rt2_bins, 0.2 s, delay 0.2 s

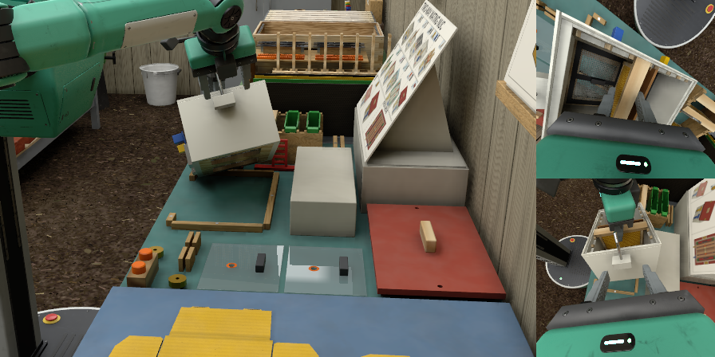R 478 -194 1047, -2 63 -78, 94 27 20, 62. L 440 -57 965, 5 -6 -100, -39 92 -7, 38. Base. Camera 652 -1400 1344, -8 93 -36, 100 8 0

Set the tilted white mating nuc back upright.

0 124 131 124 126 127 124 126 128 128 128 128 128 128 165 128 128 128
